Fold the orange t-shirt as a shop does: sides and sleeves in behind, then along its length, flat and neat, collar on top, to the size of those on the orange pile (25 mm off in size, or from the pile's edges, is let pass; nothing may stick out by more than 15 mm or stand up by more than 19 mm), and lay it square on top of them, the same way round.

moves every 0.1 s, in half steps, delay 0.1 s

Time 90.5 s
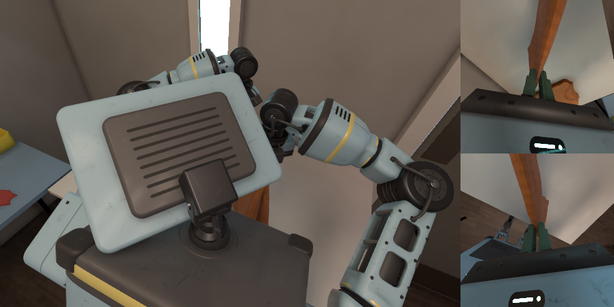C545 R525636361500600500594500533007e590598324 L506635418500600500406500467008e437602391

R517494510500474500500 L465494489500474500500
R515494511501474498500 L464496486499474502500
R512496511501474498500e502496497 L466496483499474502500
R510498510500474500500e499486493 L465496480500474500500
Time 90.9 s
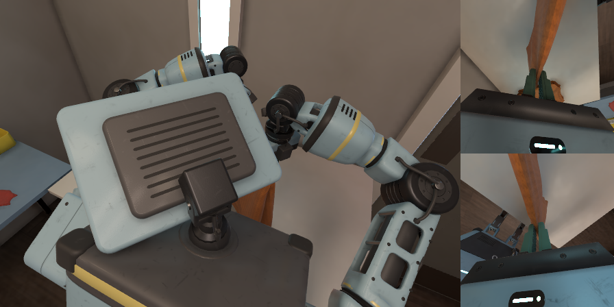C545 R528634364500600500586500551007e591597322 L498634415500600500414500449008e429601391

R509496508500476500500e501490494 L463496479500476500500
R507498508500476500500 L465498480500476500500
R502500508500478500500 L470500480500476500500
R501500507500480500500 L470502480497480501500
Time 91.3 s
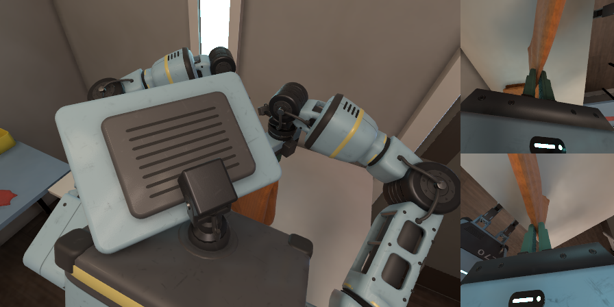C545 R530634366500600500575500566007e591596322 L491633410500600501425501434008e420600390

R499498506500482500500 L470500480497482501500e467496493
R499500506500482500500 L472498480500482500500e468492491
R497500505500482500500 L475498479500482500500
R497498505500484500500 L476500482500484500500
